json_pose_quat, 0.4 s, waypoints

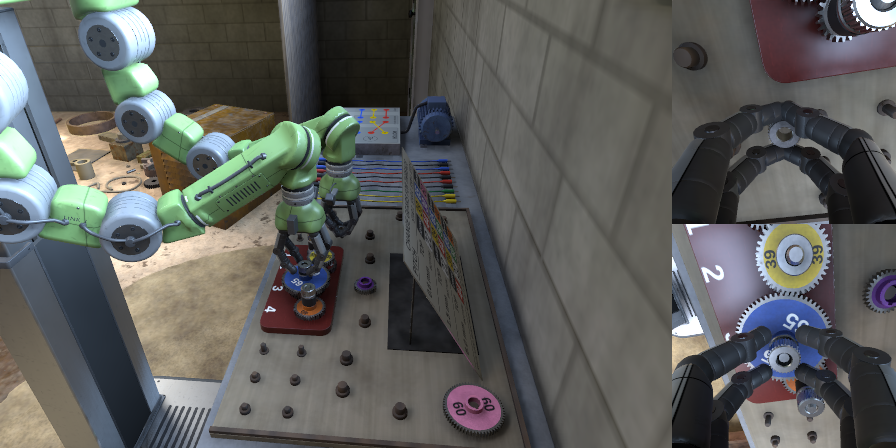R 486 -26 96, 0 0 -100, 99 -14 0, 19, tips 18 -17 147, 18 17 147, -18 17 147, -18 -19 147. L 539 172 55, 0 0 -100, -98 18 0, 0, tips 20 3 145, 18 -6 146, -18 -3 143, -18 3 144. Base. Camera 653 -767 656, -11 84 -53, 99 11 -4
{"right": {"position": [0.486, -0.026, 0.096], "rotation": [0.001, 0.755, 0.655, 0.001], "gripper": 0.019, "thumb": [0.018, -0.017, 0.147], "index": [0.018, 0.017, 0.147], "middle": [-0.018, 0.017, 0.147], "ring": [-0.018, -0.019, 0.147]}, "left": {"position": [0.539, 0.172, 0.055], "rotation": [0.001, 0.640, -0.769, 0.001], "gripper": 0.000, "thumb": [0.020, 0.003, 0.145], "index": [0.018, -0.006, 0.146], "middle": [-0.018, -0.003, 0.143], "ring": [-0.018, 0.003, 0.144]}, "base": [0.000, 0.000, 0.000]}

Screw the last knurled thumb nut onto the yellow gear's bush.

{"right": {"position": [0.487, -0.026, 0.098], "rotation": [0.000, 0.513, 0.858, 0.001], "gripper": 0.017, "middle": [-0.018, 0.016, 0.147], "ring": [-0.018, -0.016, 0.147]}, "left": {"position": [0.540, 0.172, 0.055], "thumb": [0.018, -0.021, 0.129], "index": [0.018, 0.030, 0.119], "middle": [-0.018, 0.028, 0.121], "ring": [-0.018, -0.030, 0.119]}}
